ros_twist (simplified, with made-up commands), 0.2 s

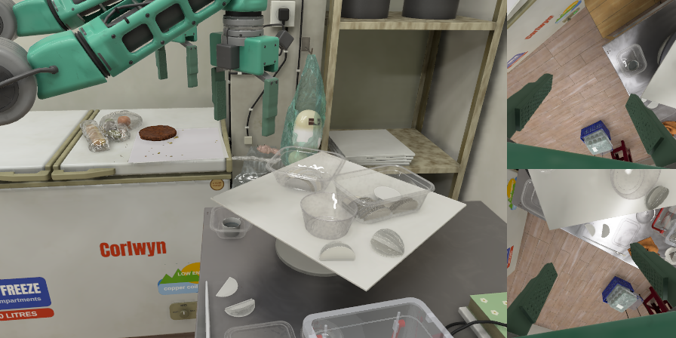R 359 -390 1198, 0 0 -100, 0 -100 0, 104. L 473 -60 1198, 0 0 -100, 0 -100 0, 104. Base. Camera -123 -856 1424, 67 61 -43, 68 -73 1

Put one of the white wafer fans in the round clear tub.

right_twist: {linear: {x: 0.000, y: 0.000, z: 0.000}, angular: {x: 0.00, y: 0.00, z: 0.00}}
right_gripper: {position: 0.104}
left_twist: {linear: {x: 0.000, y: 0.000, z: 0.000}, angular: {x: 0.00, y: 0.00, z: 0.00}}
left_gripper: {position: 0.104}
cmd_vel: {linear: {x: -0.008, y: -0.078}, angular: {z: 0.19}}
